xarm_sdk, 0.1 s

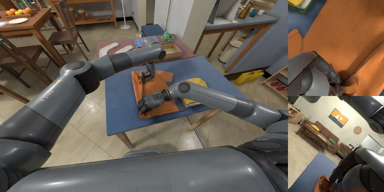R 350 -27 26, -6 49 -87, -14 86 50, 0, tips 17 42 122, 24 57 125, 6 55 124, -13 54 121. L 598 -50 27, 14 60 -78, 19 76 62, 0, tips 17 -42 121, 24 -56 124, 6 -56 123, -13 -52 121. Camera 122 -8 499, 57 -6 -82, -10 -99 0
right.set_servo_cartesian([349.6, -26.7, 25.9, 150.3, 0.7, -171.4])
right.set_gripper_position(0)
right.move_thumb(16.8, 42.0, 121.8)
right.move_index(24.4, 56.8, 124.7)
right.move_middle(5.6, 54.6, 124.0)
right.move_ring(-13.2, 54.0, 120.9)
left.set_servo_cartesian([598.2, -50.0, 27.1, 141.7, -0.4, 166.1])
left.set_gripper_position(0)
left.move_thumb(17.0, -42.3, 121.5)
left.move_index(24.3, -56.0, 124.3)
left.move_middle(5.6, -55.6, 123.2)
left.move_ring(-13.0, -52.3, 121.0)

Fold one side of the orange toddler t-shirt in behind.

right.set_servo_cartesian([349.7, -28.0, 26.7, 150.3, 0.7, -171.4])
right.set_gripper_position(94)
right.move_thumb(16.8, 31.8, 123.3)
right.move_index(24.9, 60.9, 124.6)
right.move_middle(5.6, 61.3, 124.5)
right.move_ring(-14.2, 61.0, 120.9)
left.set_servo_cartesian([598.2, -51.3, 29.1, 141.7, -0.4, 166.1])
left.set_gripper_position(22)
left.move_thumb(17.0, -35.8, 123.0)
left.move_index(24.8, -59.0, 123.8)
left.move_middle(5.6, -59.7, 124.3)
left.move_ring(-13.6, -59.4, 121.0)
